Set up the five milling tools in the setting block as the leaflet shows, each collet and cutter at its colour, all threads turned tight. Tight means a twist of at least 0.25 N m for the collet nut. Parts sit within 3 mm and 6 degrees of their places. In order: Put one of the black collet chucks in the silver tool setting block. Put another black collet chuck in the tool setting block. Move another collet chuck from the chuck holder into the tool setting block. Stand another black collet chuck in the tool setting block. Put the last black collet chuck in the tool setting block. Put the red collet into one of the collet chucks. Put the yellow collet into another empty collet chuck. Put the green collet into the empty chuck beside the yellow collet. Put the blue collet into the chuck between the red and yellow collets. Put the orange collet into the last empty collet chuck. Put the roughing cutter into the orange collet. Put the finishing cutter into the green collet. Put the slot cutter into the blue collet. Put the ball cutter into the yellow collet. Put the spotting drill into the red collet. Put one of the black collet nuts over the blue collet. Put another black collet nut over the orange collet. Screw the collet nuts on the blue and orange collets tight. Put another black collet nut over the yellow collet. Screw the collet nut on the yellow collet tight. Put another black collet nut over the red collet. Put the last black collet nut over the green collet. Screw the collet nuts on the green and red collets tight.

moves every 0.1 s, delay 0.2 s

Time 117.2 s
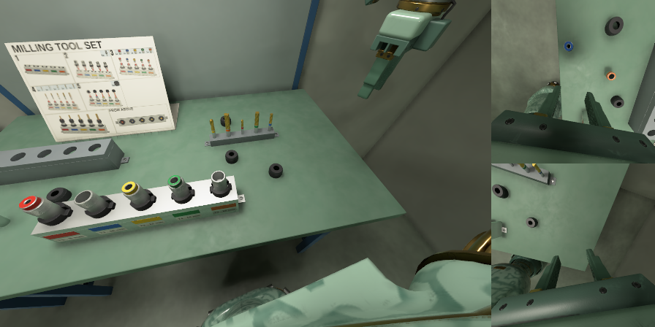C551 R568544334500600501577500564049e619513288 L348569255501600501499499600047e368536188

L469537487499490501500
L480544491500493502500
L490539495
L496529498500499501500
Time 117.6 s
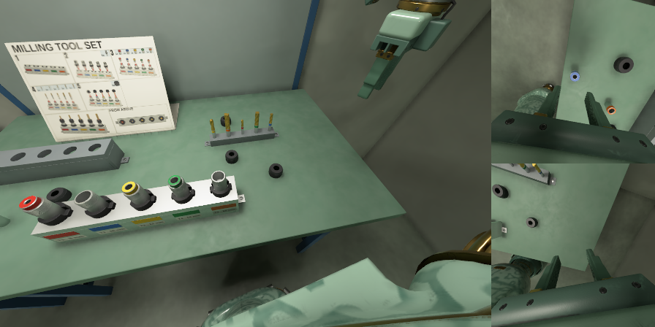C551 R568544334500600501577500564049e619513288 L335583250500600500484500599047e369538186

L499516499
hold
hold
L500499500
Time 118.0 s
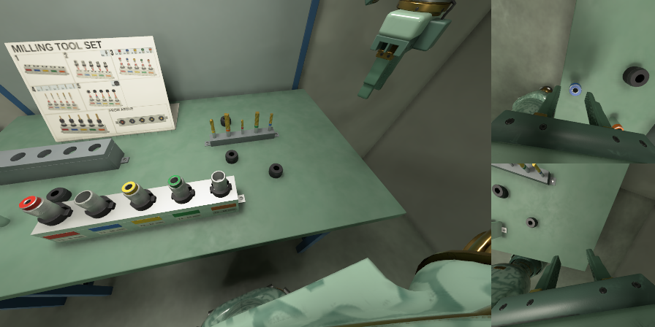C551 R568544334500600501577500564049e619513288 L333591249500600500483500598047e369539185

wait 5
L500499499
hold
hold
hold
L500505501
L500510502
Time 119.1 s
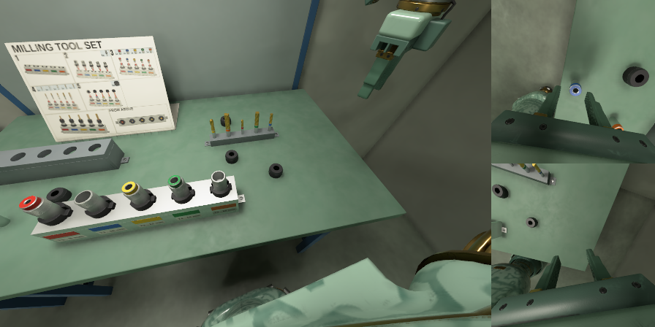C551 R568544334500600501577500564049e619513288 L333591249500600500483500599047e369539185

L500512502
L500511502501500500500
L500507501
hold
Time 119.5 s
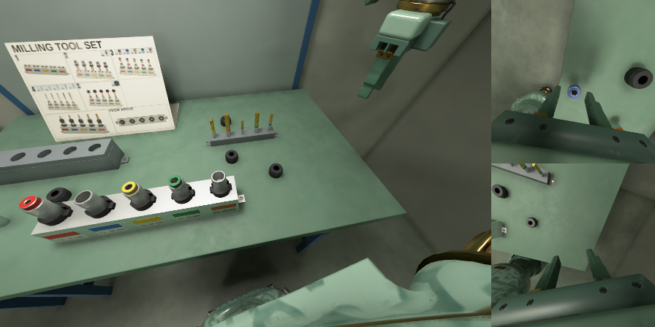C551 R568544334500600501577500564049e619513288 L333595250500600500483500599047e369539186

hold
L501499499500500500460
L501499499500500500460
L500499500500500500460
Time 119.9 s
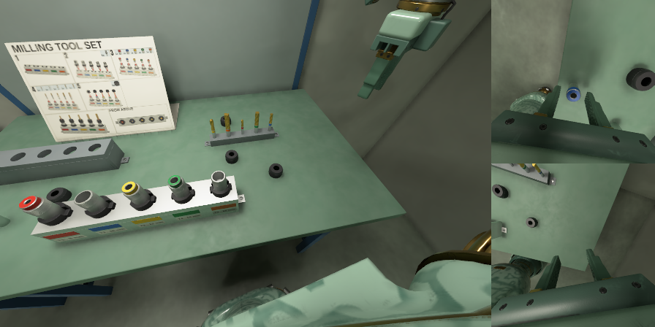C551 R568544334500600501577500564049e619513288 L333596250500600501483499599047e369539186

L500500500500500500490
L500500500500500500490
L500500500500500500490
hold
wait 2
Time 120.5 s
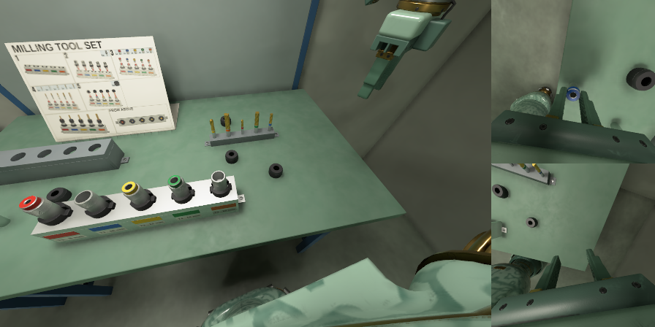C551 R568544334500600501577500564049e619513288 L333596250500600500483500599025e369539186

hold
L502489500
L506479502500502500500
L519472508500507500500
L533472514500513500500
L542473518500517500500
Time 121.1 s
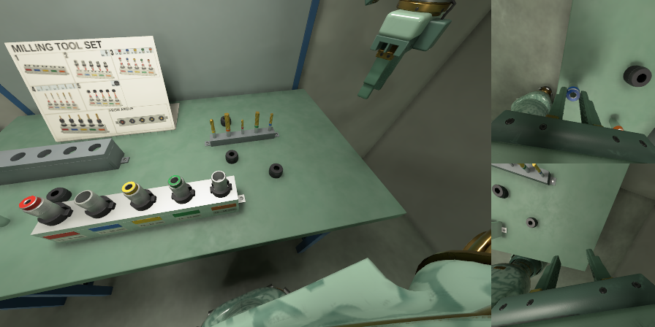C551 R568544334500600501577500564049e619513288 L335591251500600500485499599025e369539186

L546476519500518499500
L547477520500518499500
L547478520500519499500
L547477520500519499500
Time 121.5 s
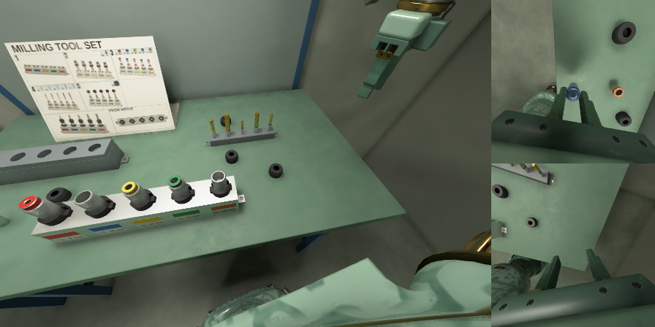C551 R568544334500600501577500564049e619513288 L353580258499600501509499600025e368537188

L548477520500518499500
L548477520500518499500e496484526
Re500499499 L548477520500519499500e498481528
L547477520500519500500
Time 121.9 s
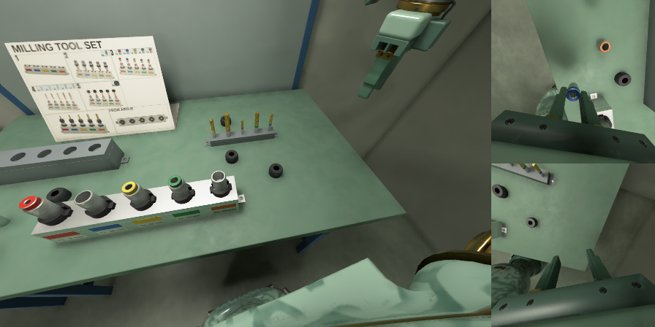C551 R568545334500600501577500564049e619512288 L373571266499600501535500594025e367532197

L547478520500519500500
L547477521500519499500
L548477520500518499500
L548478520500518499500
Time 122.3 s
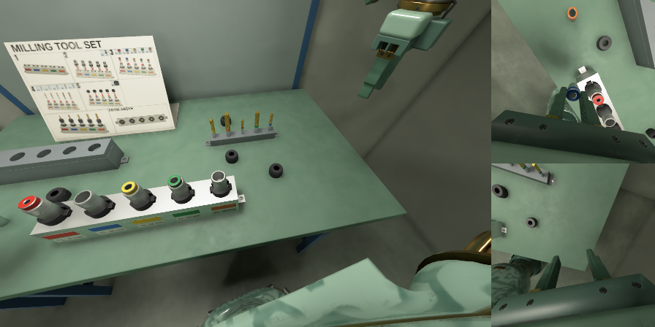C551 R568544334500600501577500564049e619512288 L393561274499600500559500580025e367523210

L547481520500519499500
L544494519500518499500
L539509516500515500500
L526519510501510499500
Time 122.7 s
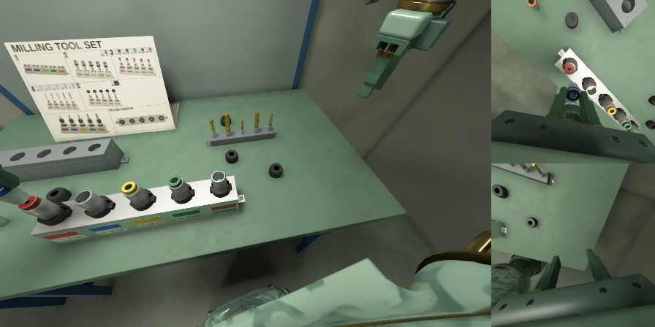C551 R568544334500600501577500564049e619512288 L412553283499600500579501562025e372516227

L512522504
L503515501500501499500
hold
hold
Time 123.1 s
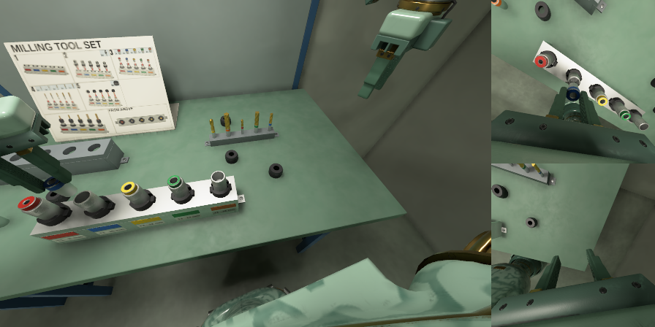C551 R568544334500600501577500564049e619512288 L421561286500600500585500552025e373518233

L501499499
hold
hold
hold
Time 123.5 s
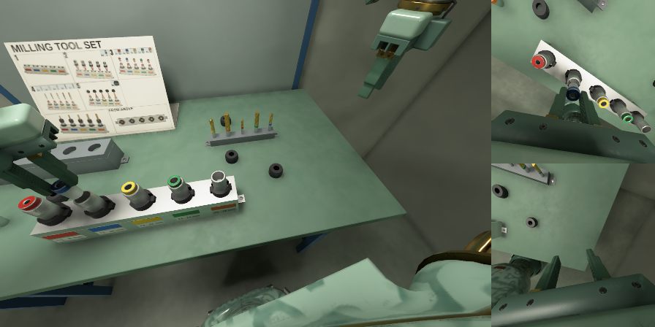C551 R568544334500600501577500564049e619512288 L422561286500600500585500552025e373518233

hold
L500505501
L499511501500500501500
L499516501
L500517500
L500517499
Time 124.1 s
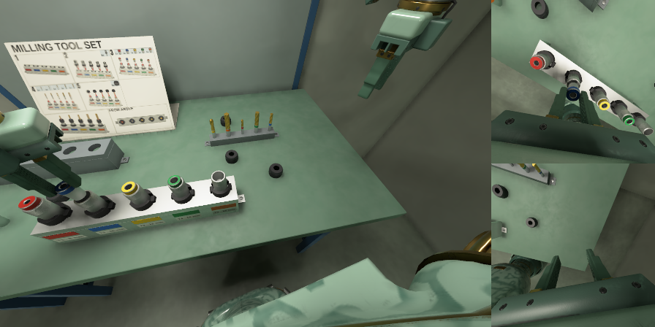C551 R568544334500600501577500564049e619512288 L421565287499600500586501552025e373520234

L500514499
L500508500
hold
L500501499
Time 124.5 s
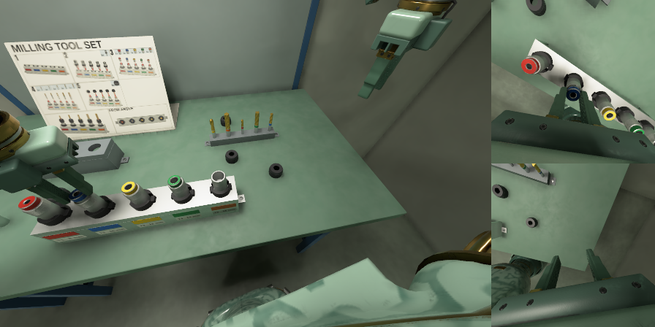C551 R568544334500600501577500564049e619512288 L421571287499600500585501552025e372523234

hold
hold
L500501499500500500518
hold
hold
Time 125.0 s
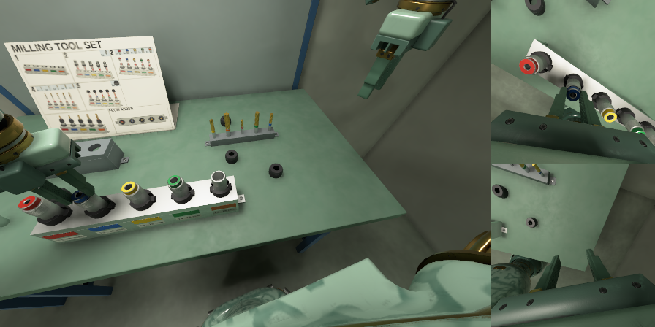C551 R568544334500600501577500564049e619512288 L421571287499600500585501552031e372523234

hold
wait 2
L500489500
L497479500500499500500
L483476499500495500500
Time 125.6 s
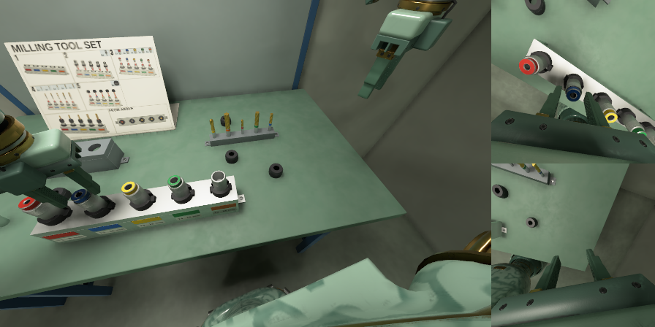C551 R568544334500600501577500564049e619512288 L421571287499600500585501552043e372523234

L468480498500489500504
L456494498500485500500
L450508498500484500500
L449515498500483500500
